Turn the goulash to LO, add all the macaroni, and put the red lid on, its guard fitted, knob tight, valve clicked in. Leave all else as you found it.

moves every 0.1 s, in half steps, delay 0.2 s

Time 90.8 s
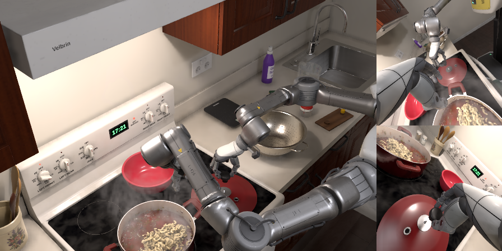C538 R534784542500600500400500508031t514524634i526571636m506571635r489547560e619730605 L496748495500600500444500417052t513483634i525416635m507416635r489415631e537718416

Rt500522494
Rt500522495
Rt500522495
Rt500522494
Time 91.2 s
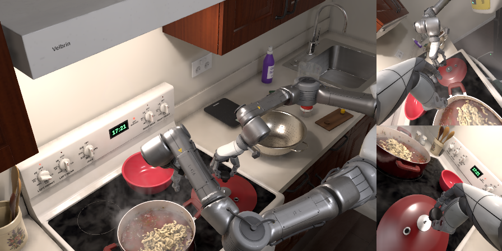C538 R534784542500600500400500508031t514524634i526571636m506571635r489547560e619730605 L495748495500600500444500417052t513483634i525416635m507416635r489415631e537718416

R505496504t500522494
Rt500522494
Rt500522494
Rt500522494
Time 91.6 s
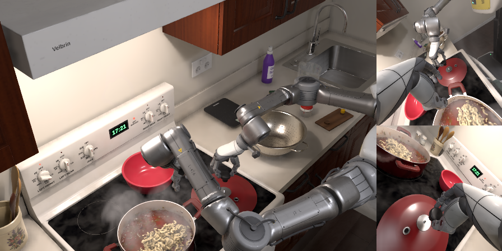C538 R534784543500600500400500508031t514524634i526571636m506571635r489547560e619730605 L496748495500600500444500417052t513483634i525416635m507416635r489415631e537718416

Rt500522494
R504508498t499522495
R503524500t499522495
R504536501t499522494
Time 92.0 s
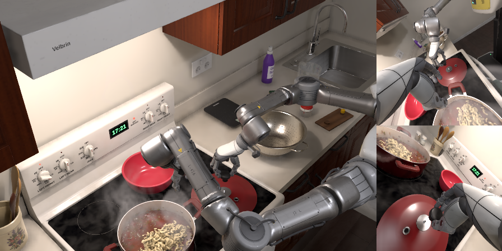C538 R534784543500600500400500508031t514524634i526571636m506571635r489547560e619730605 L496748495500600500444500417052t513483634i525416635m507416635r489415631e537718416

R504540501t499522494
R502536501t499522494
R503530500t499522494
R504522501t499522494e501524496
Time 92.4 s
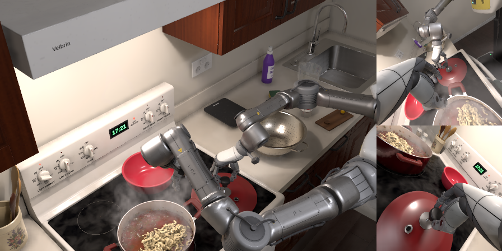C538 R534794543500600500400500508031t514524634i526571636m506571635r489547560e620734605 L495748495500600500444500417052t513483634i525416635m507416635r489415631e537718416

R504514501t499522494
R503512500t499522494
R503512500t499522494
R503508500t499521494
